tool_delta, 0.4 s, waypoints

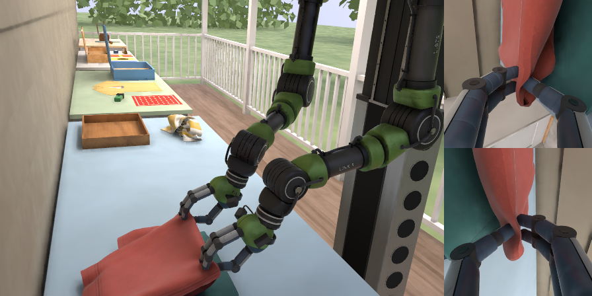R -70 498 870, -83 50 -27, -47 -87 -15, 2, tips 0 -12 142, 12 7 146, -12 7 147. L -8 498 679, -83 50 -27, 47 87 16, 1, tips 0 13 142, 12 -5 146, -12 -6 147. Base. Camera 598, 1 34 94, 100 -4 0

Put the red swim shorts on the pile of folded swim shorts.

R500460490500500500498t500528484i500476486m500473484 L500541490500500500499t500472484i500526484m500527484 B500500500
